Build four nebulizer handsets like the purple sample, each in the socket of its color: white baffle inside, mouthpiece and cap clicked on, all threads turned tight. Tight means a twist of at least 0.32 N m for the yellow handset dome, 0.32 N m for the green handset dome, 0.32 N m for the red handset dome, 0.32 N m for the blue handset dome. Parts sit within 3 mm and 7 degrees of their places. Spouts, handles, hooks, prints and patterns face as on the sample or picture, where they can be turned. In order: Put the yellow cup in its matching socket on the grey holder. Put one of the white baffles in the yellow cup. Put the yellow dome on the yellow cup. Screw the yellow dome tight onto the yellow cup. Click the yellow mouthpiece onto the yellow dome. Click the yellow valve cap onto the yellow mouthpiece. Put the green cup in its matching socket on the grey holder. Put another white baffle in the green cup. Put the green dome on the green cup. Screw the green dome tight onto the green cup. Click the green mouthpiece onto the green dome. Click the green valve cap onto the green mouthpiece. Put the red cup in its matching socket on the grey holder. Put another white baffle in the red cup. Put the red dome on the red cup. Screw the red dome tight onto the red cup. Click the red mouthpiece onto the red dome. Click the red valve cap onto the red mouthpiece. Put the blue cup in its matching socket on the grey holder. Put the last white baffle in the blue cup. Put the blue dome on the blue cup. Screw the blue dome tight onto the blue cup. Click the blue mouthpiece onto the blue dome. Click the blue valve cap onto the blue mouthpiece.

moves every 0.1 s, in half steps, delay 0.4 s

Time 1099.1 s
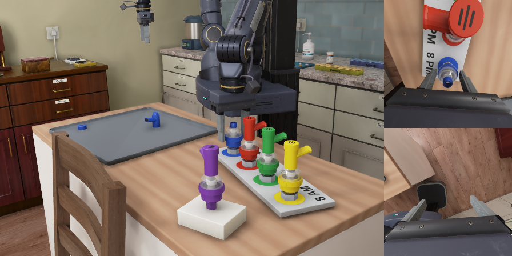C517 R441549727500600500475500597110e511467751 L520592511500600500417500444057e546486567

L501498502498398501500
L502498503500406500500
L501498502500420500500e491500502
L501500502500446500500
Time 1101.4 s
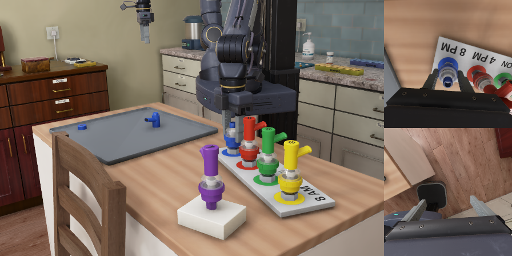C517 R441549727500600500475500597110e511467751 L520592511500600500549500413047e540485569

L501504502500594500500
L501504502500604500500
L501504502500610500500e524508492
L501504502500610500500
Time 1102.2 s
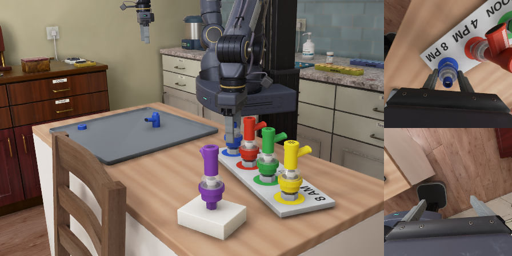C517 R441549727500600500475500597110e511467751 L521592511500600500444500417047e546486567

L500504503500610500500
L500502503501608502500
L500502503501610502500
L500502503501612502500
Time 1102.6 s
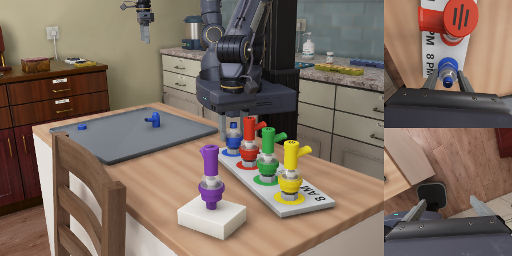C517 R441549727500600500475500597110e511467751 L521592511501600500401501486047e549487566

L500502503500610500500e525514494
L500502503500612500500
L500502503501610502500
L500502503501610502500
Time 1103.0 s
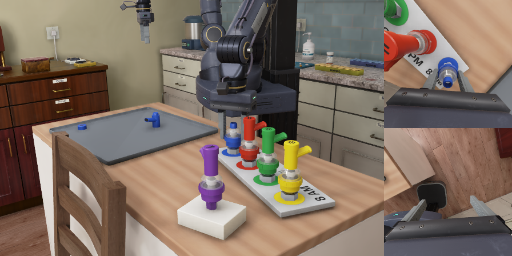C517 R441549727500600500475500597110e511467751 L521593511500600500422500562047e553488565

L500502503500610500500
L500502503500610500500e526516491
L500502503501612502500
L500502503501610502500
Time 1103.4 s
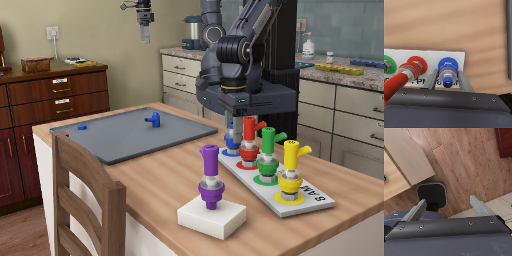C517 R441549727500600500475500597110e511467751 L521593510500600500493500600047e558491564

L500500503500610500500
L500500503500602500500e522520493
L500500503500586500500
L501500504500558500500
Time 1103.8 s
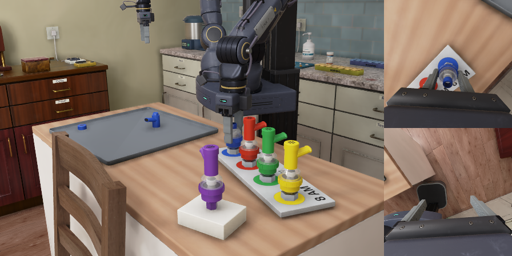C517 R441549727500600500475500597110e511467751 L521593510500600500568500573047e563494563

L500500503500528500500
hold
hold
L500500503501500502510
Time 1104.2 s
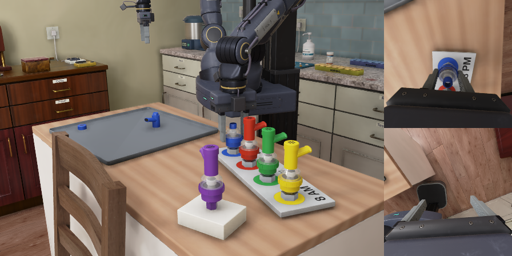C517 R441549727500600500475500597110e511467751 L521593510500600500598500519047e567497562

L500500503501500502509
hold
hold
L503498500500496500500
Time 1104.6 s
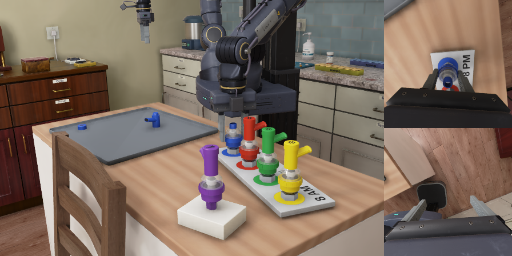C517 R441549727500600500475500597110e511467751 L521593510500600500599500516047e567497562

L503498500500472500500
L501498502500444500500
L500498503500424500500e486488505
L501498504500408500500
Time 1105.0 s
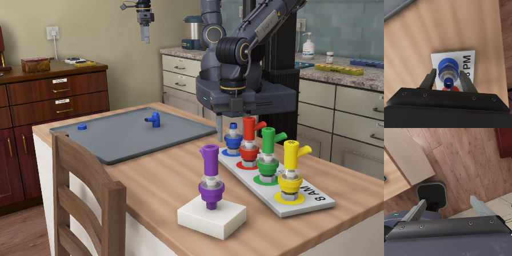C517 R441549727500600500475500597110e511467751 L520593511500600501599500517056e567497562

L501498502500400500500
L501496502500400500500e481486504
L501498502500400500500
L501498502500400500500
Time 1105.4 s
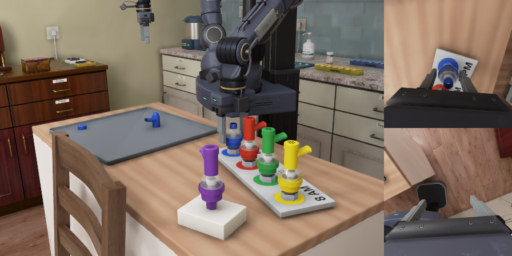C517 R441549727500600500475500597110e511467751 L520593511500600501575500566056e564495563

L501498502500402500500
L501498502500404500500e485492504
L501498502500416500500
L501498502500432500500
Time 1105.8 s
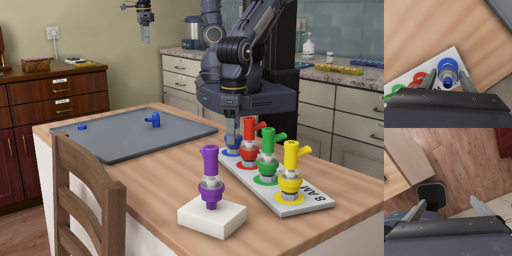C517 R441549727500600500475500597110e511467751 L520593511500600500508500600056e559491564

L501498502500460500500
hold
hold
L501498502500500500496
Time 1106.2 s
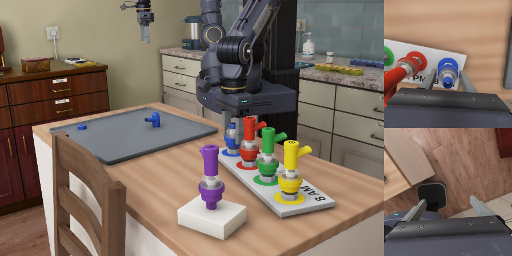C517 R441549727500600500475500597110e511467751 L520593511500600500447500585056e556490565

hold
hold
hold
L500498503500500500496
hold
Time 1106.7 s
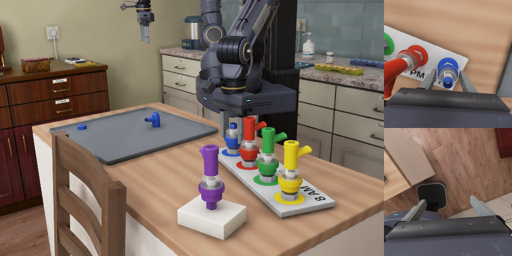C517 R441549727500600500475500597110e511467751 L521593511500600500442500582056e555490565

L501498502500500500496
hold
L501500502500500500496
hold
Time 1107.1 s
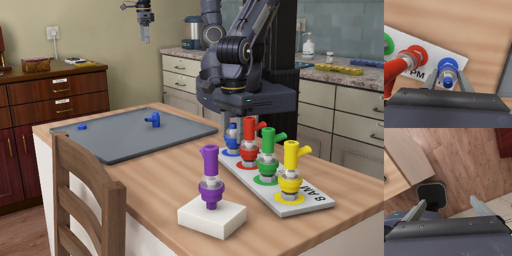C517 R441549727500600500475500597110e511467751 L520593511500600500442500582048e555490565

L501502502500506500500
L501502502500528500500
L501502502500552500500
L501502502500576500500
L501502502498592501500e524512495
L501502502498598501500
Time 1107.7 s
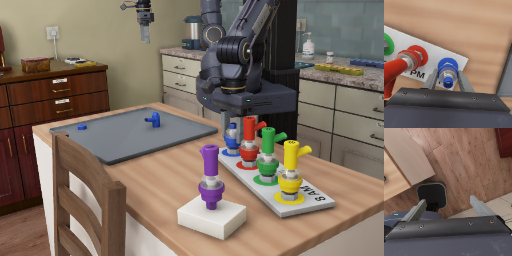C517 R441549727500600500475500597110e511467751 L520593511500600500446500584047e555490565

L501500502500598500500
L501500502500598500500
L501500502500596500500e524516495
L501500502498584501500
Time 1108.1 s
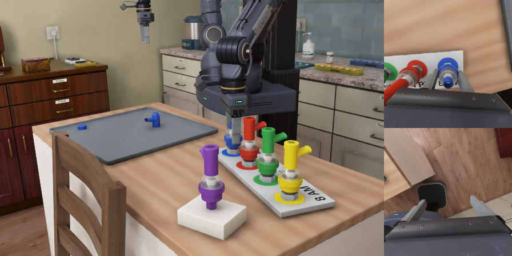C517 R441549727500600500475500597110e511467751 L521593511500600500502500600047e559492564

L501500502498566501500
L500500503498538501500
L500500503
hold
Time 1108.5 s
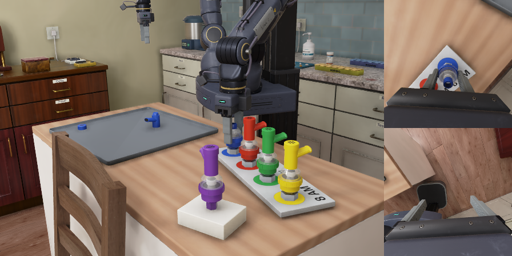C517 R441549727500600500475500597110e511467751 L521593511500600500567499574047e564495563

hold
L501500502500540500506
L501500502500578500500
L501500502500594500500e522520493
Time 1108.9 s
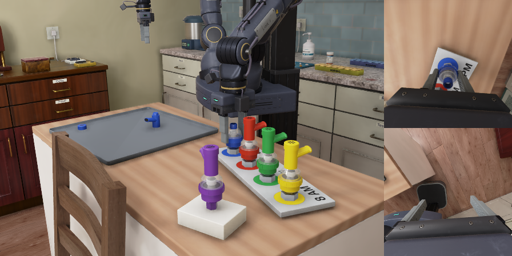C517 R441549727500600500475500597110e511467751 L521593511500600500582500557046e564495563

L500500503500590500506
L501500502500558500506
L500500500500522500500
L500498500500506500500
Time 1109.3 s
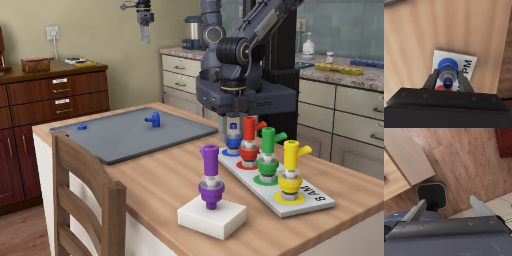C517 R441549727500600500475500597110e511467751 L521593511500600500597500524048e567498562

hold
L500498503500502500506
hold
hold
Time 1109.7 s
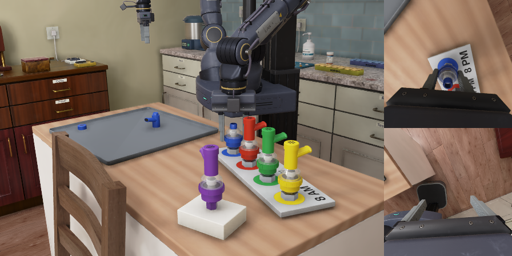C517 R441549727500600500475500597110e511467751 L521593511500600500600500491047e569499561

L501498502500500500510
hold
hold
hold
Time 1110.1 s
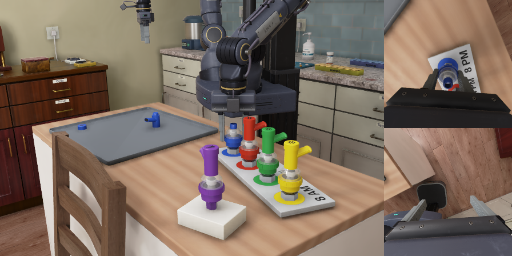C517 R441549727500600500475500597110e511467751 L521593511500600500600500490046e569499561

L501500502500496500500
L500500503500474500500
L500498503500448500500
L501496502500424500500
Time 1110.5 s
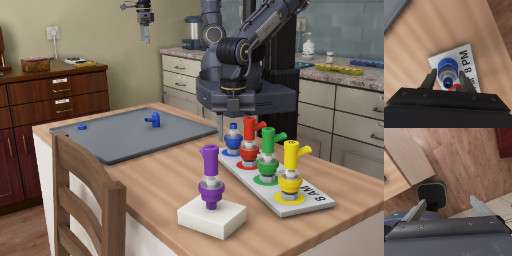C517 R441549727500600500475500597110e511467751 L521593511500600500600500490056e569499561

L501498502500410500500e485486504
L501498502500404500500
L501498502500400500500
L501498502500400500500
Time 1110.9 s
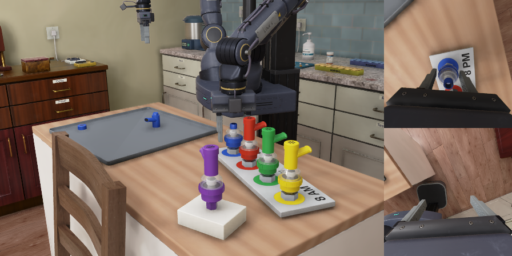C517 R441549727500600500475500597110e511467751 L520593511500600501598500518056e566497562

L501498502500400500500e482488506
L501498502500402500500
L501498502500402500500
L500498503500402500500
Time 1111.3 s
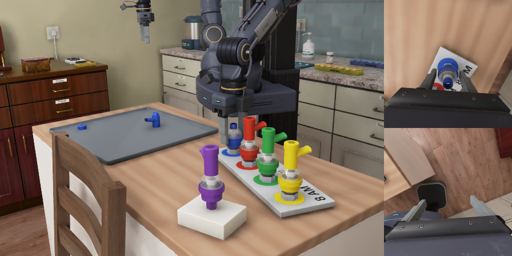C517 R441549727500600500475500597110e511467751 L521593511500600500561500579056e562493563

L500498503500406500500e485492504
L501498502500416500500
L503498500500434500500
L501498502500462500500
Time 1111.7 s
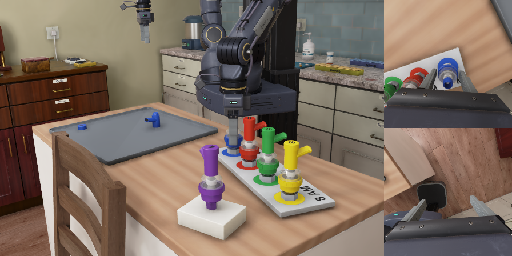C517 R441549727500600500475500597110e511467751 L520593511500600500491500600056e557491564

L501498502500488500500
hold
hold
L501498502500500500496
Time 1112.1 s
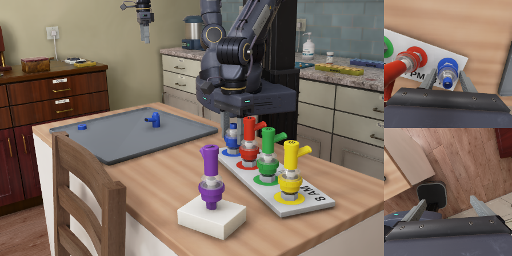C517 R441549727500600500475500597110e511467751 L521593511500600500438500579056e555490565

hold
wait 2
L501498502500500500496
hold
L500498503500500500496
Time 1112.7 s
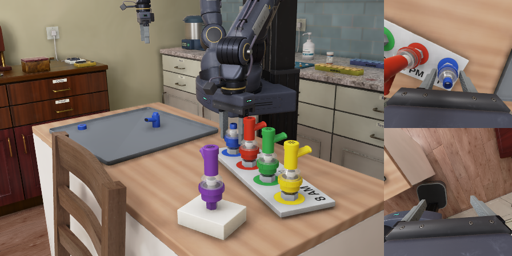C517 R441549727500600500475500597110e511467751 L520593511500600500437500577052e555490565

hold
hold
L502500503
L502500503500508500496
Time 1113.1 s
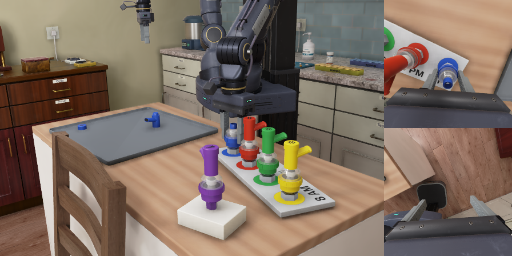C517 R441549727500600500475500597110e511467751 L520593510500600500437500577047e555490565

L502500503500540500500
L501500502500574500500
L501500502500590500500
L500500503500586500500e522512493
L500500503500556500500
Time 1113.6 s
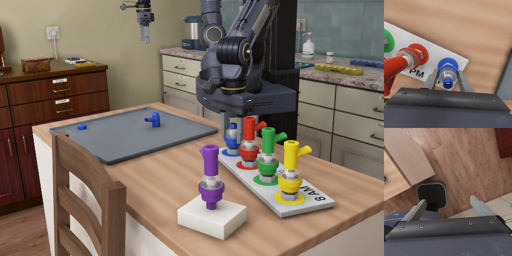C517 R441549727500600500475500597110e511467751 L521593511500600500447500585047e555490565

L500500503500522500506
hold
L500500503500504500500
hold
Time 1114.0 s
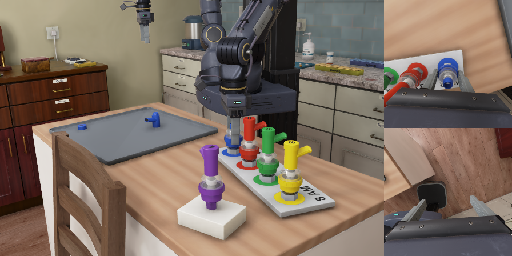C517 R441549727500600500475500597110e511467751 L521593511500600500498500600048e559492564

hold
hold
hold
L500500503500546500500
L500500503498580501500
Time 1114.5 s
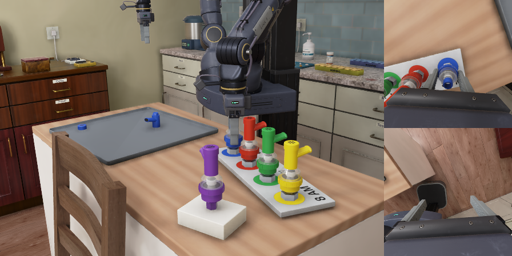C517 R441549727500600500475500597110e511467751 L521593511500600500500500600047e559492564

L501500502498558501500
hold
L501498502
L501498502500504500500
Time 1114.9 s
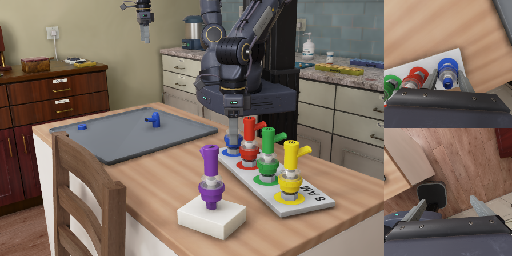C517 R441549727500600500475500597110e511467751 L520593511500600500522500597047e560493563

hold
hold
L501498502500480500500
L501498502500462500500
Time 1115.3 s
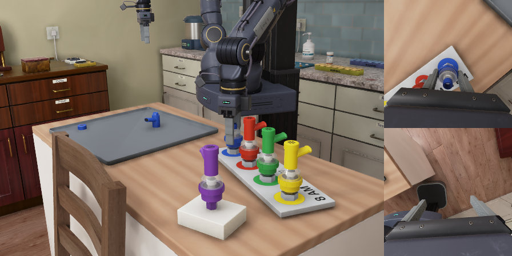C517 R441549727500600500475500597110e511467751 L520593511500600500538500593047e561493563

L501498502500472500500
hold
L501498502500498500500
hold
L501498502500500500511
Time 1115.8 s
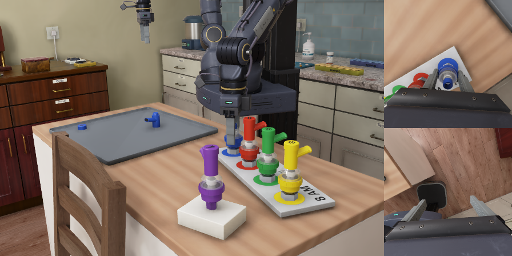C517 R441549727500600500475500597110e511467751 L520594511500600500522500598047e560492564

hold
hold
hold
hold
hold
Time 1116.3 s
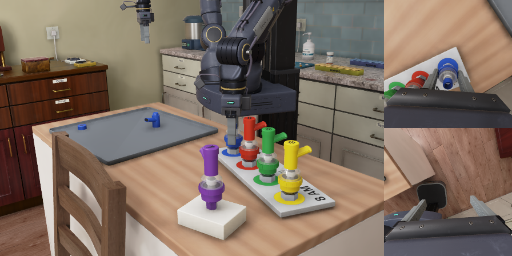C517 R441549727500600500475500597110e511467751 L520593511500600500520500598047e560492563

L501480502
L501456504
L498430507e502470529
L492414513500496500500e498464537
L475422534500490500500
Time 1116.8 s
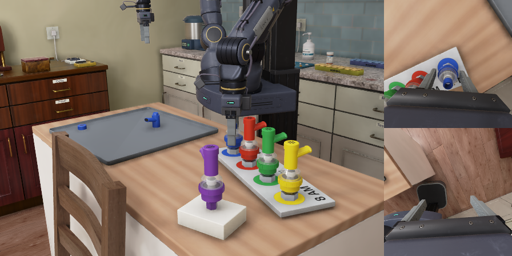C517 R441549727500600500475500597110e511467751 L520593511500600500520500598058e560491564

L456446558500484500500
L441468577500476500500
L437488583500470500500
L432500586500468500500
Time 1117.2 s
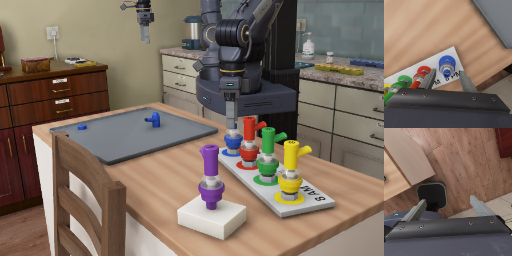C517 R441549727500600500475500597110e511467751 L519578513500600500517500598058e558484572

L434506585501468502500
L436510584501466502500
L432514586501466502500
L434516585500466500500e484508485
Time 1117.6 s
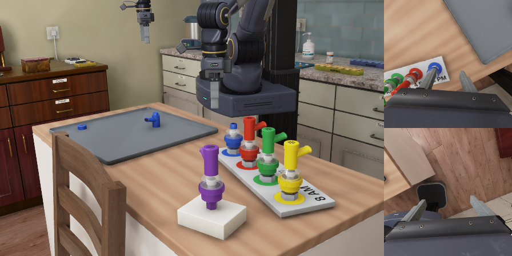C517 R441549727500600500475500597110e511467751 L506572529500600499498501600058e553476580

L436518584500466500500
L434520585501464502500
L437522583501466502500
L435524584503466500500
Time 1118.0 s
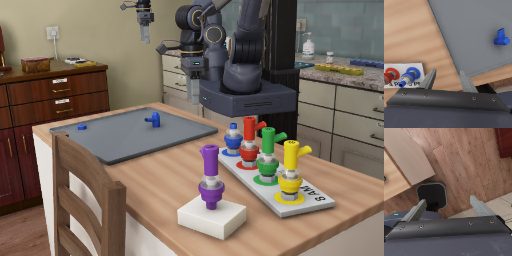C517 R440549727500600500475500597110e511467751 L491575548500600500474500596058e549476580

L436526581501466502500
L443528573500468500500
L451528565500472500500
L468528544501480502500
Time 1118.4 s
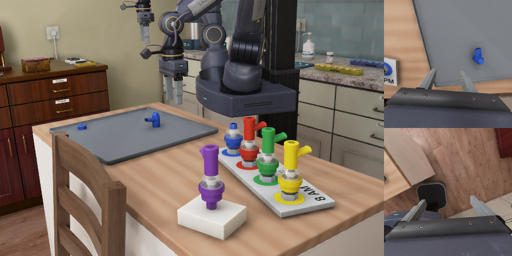C517 R440549727500600500475500597110e511467751 L476580566500600500450500586058e540480575

L485522524501490502500e475518486
L496512511
L500504503500498500500
hold
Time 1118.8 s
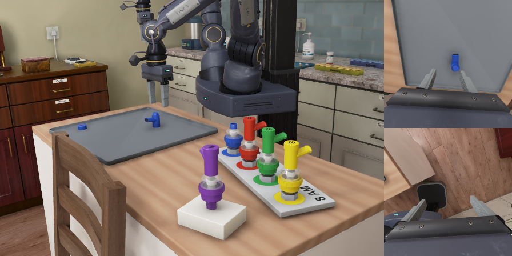C517 R440549727500600500475500597110e511467751 L464587581501600500432501573058e527484571

hold
hold
hold
L502498499
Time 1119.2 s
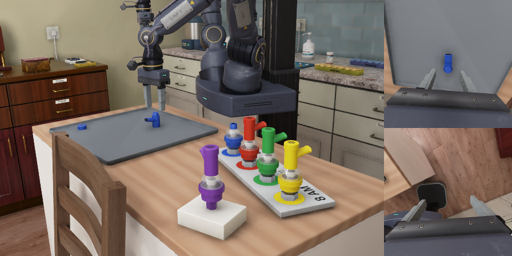C517 R441549727500600500475500597110e511467751 L463589583500600500430500571058e525486570

L503498498
hold
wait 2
L501524502500494500481
L500548503500488500500
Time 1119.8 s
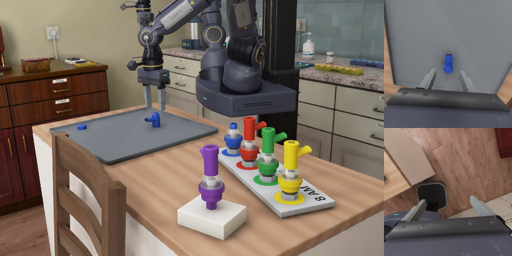C517 R440549727500600500475500597110e511467751 L463589583500600500430500571058e526486570

L500550503
L501538502500496503500
L503520500
L501504502500500500500
hold
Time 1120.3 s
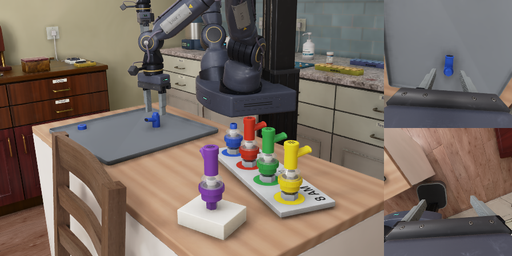C517 R440549727500600500475500597110e511467751 L462596583501600500426500567054e521489567

L501498502
hold
hold
L503498500500500500479
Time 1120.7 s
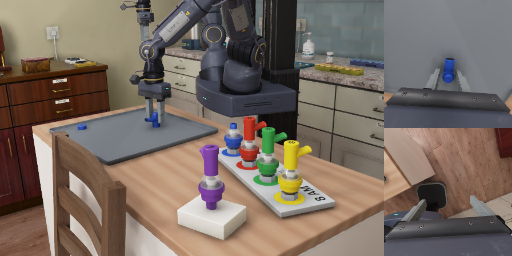C517 R441549727500600500475500597110e511467751 L462600583500600500425500567039e520491567

hold
hold
hold
hold
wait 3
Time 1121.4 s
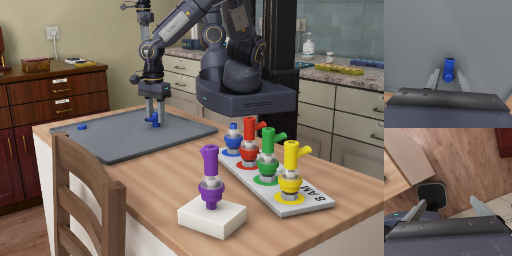C517 R440549727500600500475500597110e511467751 L463600583500600500425500567036e520490567

hold
L501500502500500500490
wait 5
L503484498500498500500
L507466492500494500500
L524454472498480501500
L542450453500464500500e560466520
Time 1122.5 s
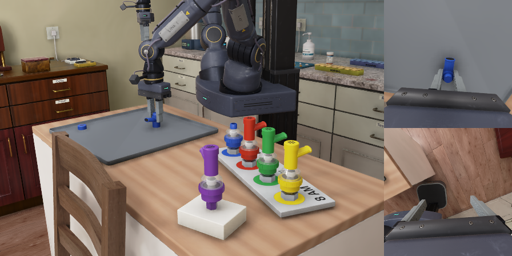C517 R440549727500600500475500597110e511467751 L463600583500600500425500567024e520490567

L553454440500446500500e564466525
L555462431500432500500
L560466427500422500500
L562470426500418500500
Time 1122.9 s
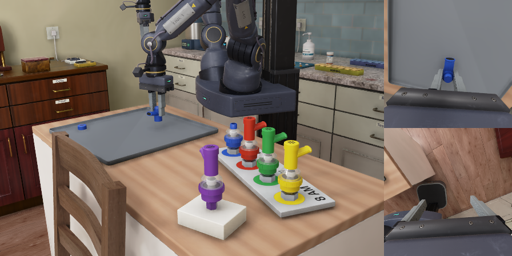C517 R440549727500600500475500597110e511467751 L467591577500600500416500554024e529484570

L562472426500418500500
L559474428500420500500
L560474427500420500500
L561476429499420498500
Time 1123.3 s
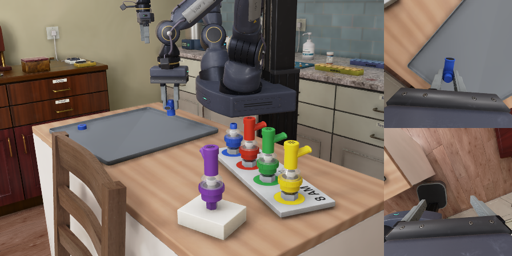C517 R441549727500600500475500597110e511467751 L480583561500600500400500499024e540477578

L565478426499418498500
L562478426500420500500
L562478426500420500500
L562482426500420500500e509508488
